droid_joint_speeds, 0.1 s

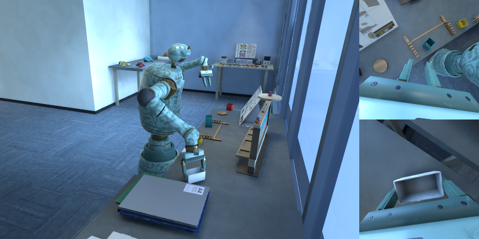R joints 63 104 -90 110 78 -53 92, 316 -601 43, 16 -24 -96, -83 -55 0, 99. L joints 115 102 -77 136 147 -100 11, 346 336 309, 25 -39 -89, -83 -55 1, 32. Torso joints 237. Base. Camera 370 -1684 744, -12 93 -35, 99 13 2

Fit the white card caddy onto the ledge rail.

[0.16, 0.10, 0.21, 0.19, 0.28, -0.42, 0.01, 0.19, -0.01, 0.00, -0.04, 0.01, -0.04, 0.04, -0.03, 0.71, 0.010, 0.000, 0.000, 0.00]
